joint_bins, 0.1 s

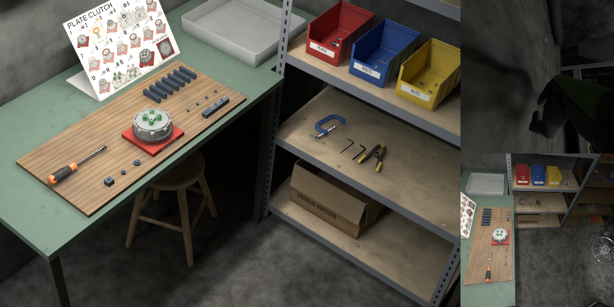R joints -16 26 62 4 -24, 353 -446 26, 32 -59 -74, 88 48 0, 8, tips 17 31 106, 18 63 108, 7 44 74, -10 40 66. Torso joints 140. Base. Camera 205 -10 2317, -68 -25 -69, -38 93 4

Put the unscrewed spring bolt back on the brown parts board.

128 128 128 128 128 20 128 128 128 128 128 128 128 128 128 128 128 128 128 128 128 137
